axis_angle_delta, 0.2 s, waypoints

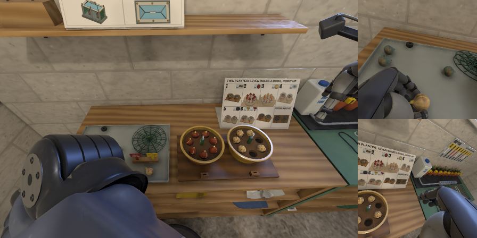R 553 -27 462, 0 0 -100, 100 0 0, 96, tips 15 -12 123, 21 106 124, 4 106 125, -13 107 122, -28 104 102. L 31 555 27, 64 -35 -68, -49 -87 0, 15, tips 15 -26 124, 15 -69 125, 7 -43 71, -10 -41 63, -21 -40 57. Base. Head 43 47. Camera 108 55 699, 49 46 -74, 68 -73 0

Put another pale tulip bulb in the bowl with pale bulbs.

right position: 0.0 0.0 0.0
left position: 0.2 -0.2 1.9; rotation: 0.62 0.65 -0.44 0.2; gripper: 0.1; thumb: 0.1 -1.0 -0.2; index: 0.1 1.0 -0.2; middle: 0.0 0.0 -0.4; ring: 0.0 0.0 -0.3; little: 0.0 0.0 -0.3
base: 0.0 0.0 0.0
head: -0.2 0.0
